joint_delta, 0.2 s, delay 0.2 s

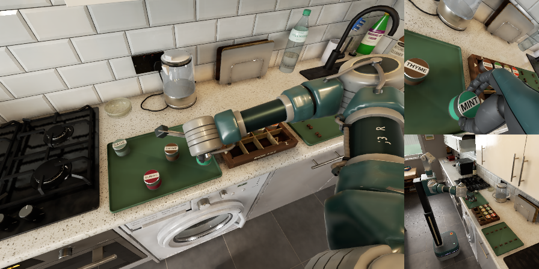R joints 96 50 -113 130 -132 89 -63, 461 -159 1014, -2 0 -100, 86 -52 -1, 45, tips 15 16 124, 24 76 126, 6 76 125, -10 41 57, -22 40 52. Torso joints 788. Base. Head -20 49. Camera 127 -30 1507, 62 -23 -75, -34 -94 0

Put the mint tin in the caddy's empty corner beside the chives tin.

R536599496474536511489485t501518497i499491499m500491498r500501499l500501499 B500500500
